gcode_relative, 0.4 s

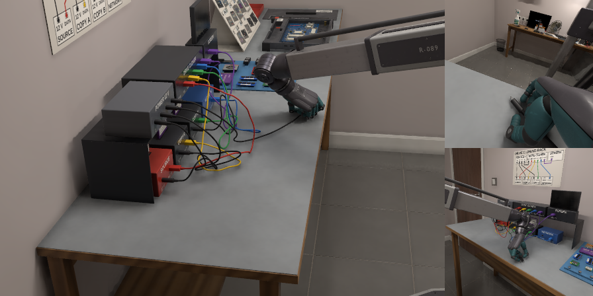R 620 -285 -2, 11 -39 -91, -99 -16 -4, 13, tips 17 25 104, 17 70 105, 6 36 87, -8 32 78, -18 32 70. Base. Camera 124 1388 777, 38 -80 -46, -91 -41 -4

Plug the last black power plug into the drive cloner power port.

G91 G1 X0.0 Y0.0 Z0.0 A0.0 B0.0 C0.0 S5.4
M100 (thumb) 0.1 4.1 0.0
M100 (index) 0.5 -5.4 -0.5
